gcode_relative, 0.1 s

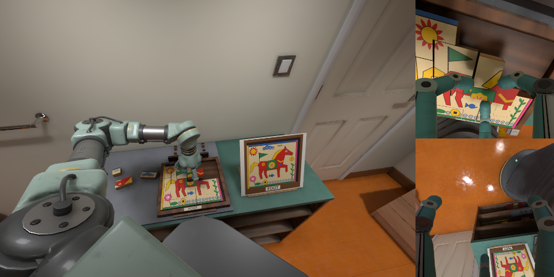R 266 -383 1098, 0 0 -100, 0 100 0, 142, tips 0 -82 147, 71 41 147, -71 41 147. L 398 315 838, 0 0 -100, 100 -9 0, 40, tips 0 31 134, 24 -13 133, -24 -13 133. Base. Camera 95 43 1417, 63 39 -68, 52 -85 0

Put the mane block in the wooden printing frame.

T2 G91 G1 X0.3 Y0.3 Z-5.3 A0.0 B0.0 C0.0 S25.4
